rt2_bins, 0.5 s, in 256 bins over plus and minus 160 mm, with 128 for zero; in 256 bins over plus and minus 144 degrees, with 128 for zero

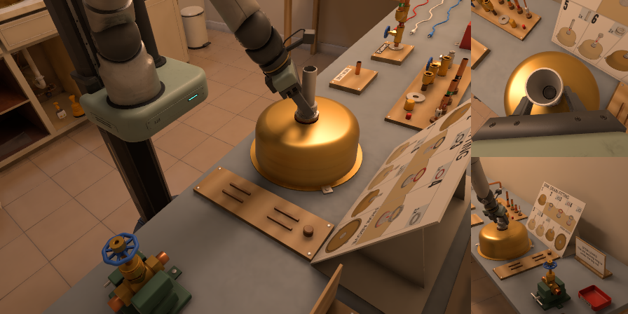R 472 189 152, 41 33 -85, 62 -79 0, 59. Camera 790 -402 584, -52 53 -67, 77 63 -10

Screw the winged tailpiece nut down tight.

0 127 128 128 128 128 102 139
